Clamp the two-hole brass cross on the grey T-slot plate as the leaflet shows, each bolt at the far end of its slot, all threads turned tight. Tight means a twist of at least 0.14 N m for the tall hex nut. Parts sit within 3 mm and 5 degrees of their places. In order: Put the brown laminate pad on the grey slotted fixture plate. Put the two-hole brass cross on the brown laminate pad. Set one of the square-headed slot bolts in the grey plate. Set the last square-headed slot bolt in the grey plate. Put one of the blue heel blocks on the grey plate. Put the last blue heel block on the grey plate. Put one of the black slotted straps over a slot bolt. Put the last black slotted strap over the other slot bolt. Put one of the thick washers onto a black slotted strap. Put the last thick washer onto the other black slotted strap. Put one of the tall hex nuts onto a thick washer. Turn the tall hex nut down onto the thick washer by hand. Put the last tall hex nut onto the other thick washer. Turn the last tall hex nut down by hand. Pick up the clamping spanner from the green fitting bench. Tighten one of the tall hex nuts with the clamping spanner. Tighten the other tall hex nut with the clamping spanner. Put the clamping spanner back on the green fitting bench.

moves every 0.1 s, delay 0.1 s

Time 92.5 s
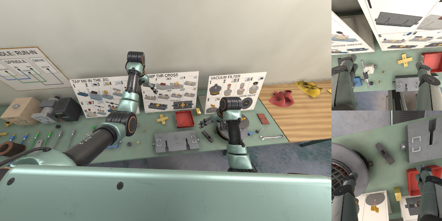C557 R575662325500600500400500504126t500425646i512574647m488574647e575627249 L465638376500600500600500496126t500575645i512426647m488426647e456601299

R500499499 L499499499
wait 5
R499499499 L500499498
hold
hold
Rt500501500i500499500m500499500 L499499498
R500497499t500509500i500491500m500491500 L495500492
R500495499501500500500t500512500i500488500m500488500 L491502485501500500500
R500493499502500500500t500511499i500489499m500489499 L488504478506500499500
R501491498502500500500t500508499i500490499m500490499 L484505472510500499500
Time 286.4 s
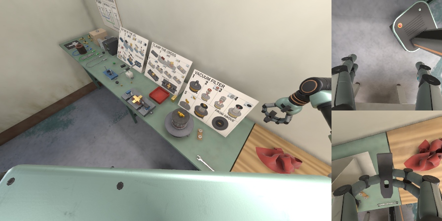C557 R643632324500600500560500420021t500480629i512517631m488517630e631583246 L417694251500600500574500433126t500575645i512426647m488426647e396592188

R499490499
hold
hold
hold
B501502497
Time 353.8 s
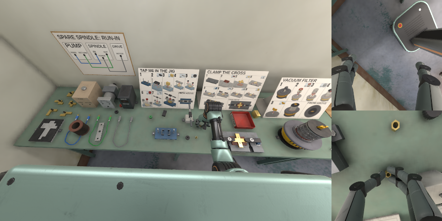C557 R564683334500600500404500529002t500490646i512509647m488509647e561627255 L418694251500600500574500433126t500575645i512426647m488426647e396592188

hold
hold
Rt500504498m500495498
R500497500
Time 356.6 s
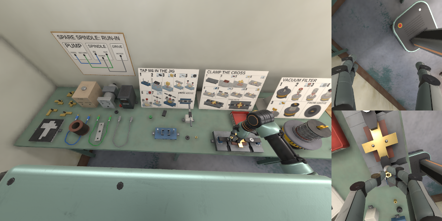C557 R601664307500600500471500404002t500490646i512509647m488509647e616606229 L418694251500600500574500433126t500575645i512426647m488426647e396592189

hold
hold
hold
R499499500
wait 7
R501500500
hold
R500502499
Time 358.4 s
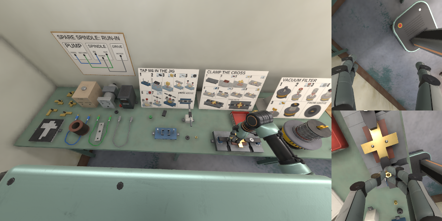C557 R601665307500600500470500404002t500490646i512509647m488509647e615607229 L418694251500600500574500433126t500575645i512426647m488426647e396592189

R500503499
R499502500
R500499500
hold
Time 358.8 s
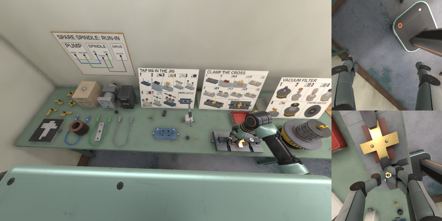C557 R601666307500600500470500404002t500490646i512509646m488509647e614608229 L418694251500600500574500433126t500575645i512426647m488426647e396592189

hold
hold
hold
hold
R500500499500510500500
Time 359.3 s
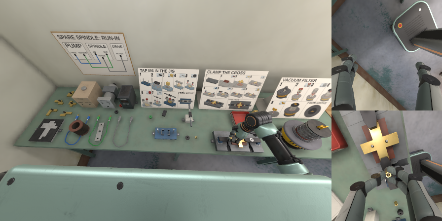C557 R601666307500600500470500404002t500490646i512509646m488509647e614608229 L418694251500600500574500433126t500575645i512426647m488426647e396592189

R500500499500522500500t500508496i500494498m500493497
R500499499500536500500t500510495i500493497m500492496
R501499499500548500500m500491496
R501499499500553500500
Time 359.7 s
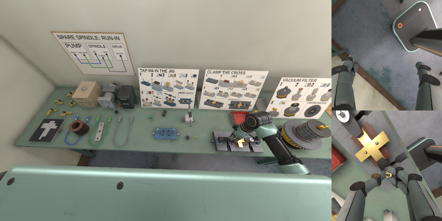C557 R602666307500600500434500425001t500491645i512508646m488509646e614607229 L418694251500600500574500433126t500575645i512426647m488426647e396592189

R501499499500553500500t500509496
R500499499500552500500
R500499498500553500500
R500499498500554500500
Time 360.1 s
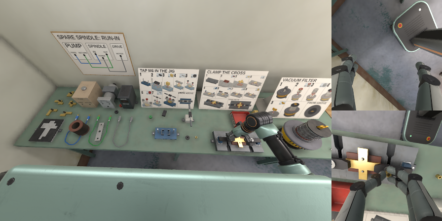C557 R602666307500600500400500496000t500491645i512508646m488509646e615607229 L418694251500600500574500433126t500575645i512426647m488426647e396592189

R500500499500553500500
R499499499500553500500
R499499499500553500500
R499500499500553500500
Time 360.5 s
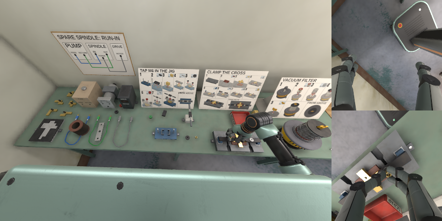C557 R602666306500600500428500570000t500491645i512508646m488509646e615606228 L418694251500600500574500433126t500575645i512426647m488426647e396592189

R499499499500553500500
R499499499500553500500
R499500500500553500500
R499500500500554500500
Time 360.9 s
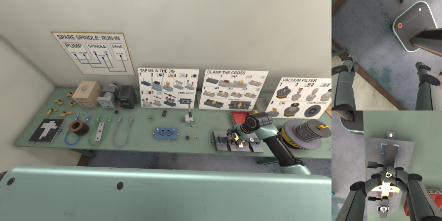C557 R601666306500600500501500600000t500491645i512508646m488508646e615607228 L418694251500600500574500433126t500575645i512426647m488426647e396592189

R499499501500554500500
R499499501500554500500
R499500501500553500500
R500500501500553500500
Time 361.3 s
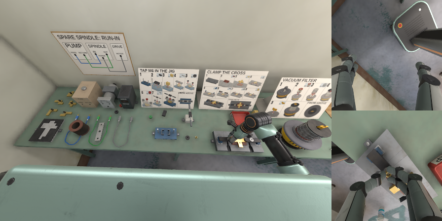C557 R601666306500600500573500568000t500491645i512508646m488508646e614607228 L418694251500600500574500433126t500575645i512426647m488426647e396592189

R500499501500553500500
R500499501500553500500
R500500502500554499500
R501500502500554499500
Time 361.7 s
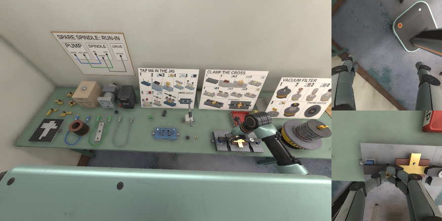C557 R600666307500600500600500493000t500490645i512508646m488508646e614608228 L418694251500600500574500433126t500575645i512426647m488426647e396592189

R501499501500551500500
R501499500500541500500
R501500500500529500500
R500499500500515500500
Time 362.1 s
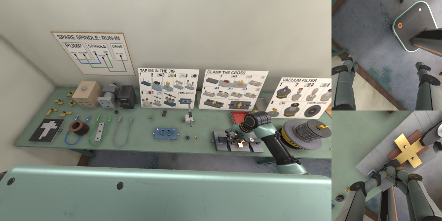C557 R601666307500600500574500432000t500491645i512508646m488508646e613608229 L418694251500600500574500433126t500575645i512426647m488426647e396592189

R500499500
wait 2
Rt500505499i500497499m500496499
Rt500500499i500499500m500499500
Rt500499500i500502500m500501500
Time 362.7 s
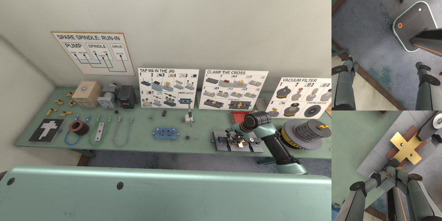C557 R601666307500600500568500426001t500490646i512508646m488508646e613608229 L418694251500600500574500433126t500575645i512426647m488426647e396592189

Rt500497500i500503500m500503500
Rt500497500i500504500m500504500
Rt500495500i500506500m500506500
Rm500506500
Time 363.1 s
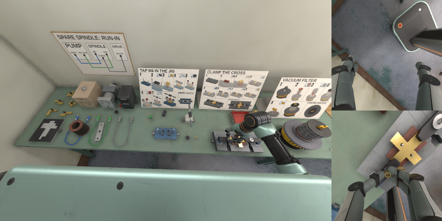C557 R601666307500600500568500426008t500487646i512512647m488512647e613608229 L418694251500600500574500433126t500575645i512426647m488426647e396592189

Rm500504500
Rm500501500
hold
R500500499500495500500
R499500499501485500500
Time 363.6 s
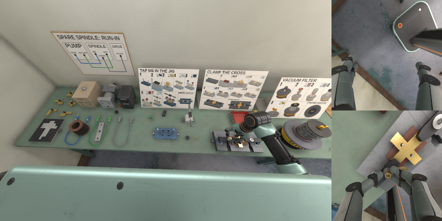C557 R601666307500600500568500426016t500483646i512516647m488516647e613608229 L418694251500600500574500433126t500575645i512426647m488426647e396592189

R499499499501471500500
R499499499500458500500
R500499498500450500500
R500500498500447500500
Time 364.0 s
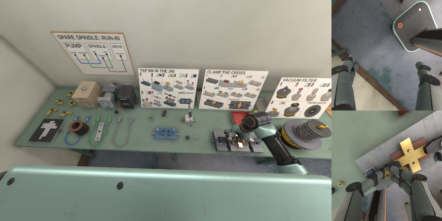C557 R600666307500600500592500460016t500483646i512516647m488516647e613608229 L418694251500600500574500433126t500575645i512426647m488426647e396592189

R500500498500446500500
R500499499500447500500
R500499499500446500500
R501499499500446500500
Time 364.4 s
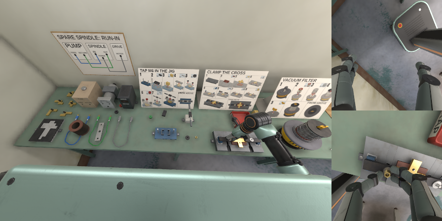C557 R600667306500600500592500538016t500483646i512516647m488516647e614607228 L418694251500600500574500433126t500575645i512426647m488426647e396592189

R501499499500447500500
R501499499500446500500
R501500499500446500500
R501500499500447500500
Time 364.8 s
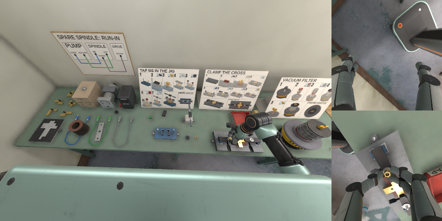C557 R601666306500600500534500594016t500483646i512516647m488516647e615607228 L418694251500600500574500433126t500575645i512426647m488426647e396592189

R501499499500447500500
R501499500500447500500
R501499501500446500500
R501500501500447500500
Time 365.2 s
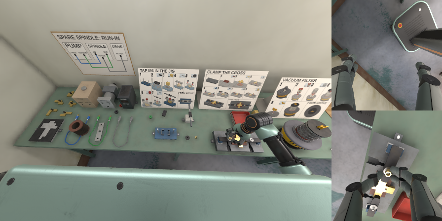C557 R601666306500600500456500590016t500483646i512516647m488516647e615606228 L418694251500600500574500433126t500575645i512426647m488426647e396592189

R501500501500446500500
R500499501500446500500
R500499501500447500500
R500499501500448500500
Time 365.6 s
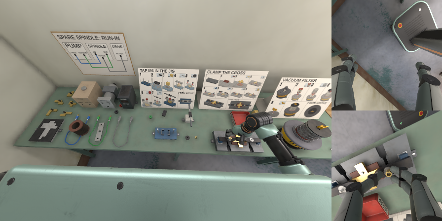C557 R602667306500600500404500529016t500483646i512516647m488516647e615607228 L418694251500600500574500433126t500575645i512426647m488426647e396592189

R499499501500446500500
R499499501500446500500
R499500501500446500500
R499500500500446500500
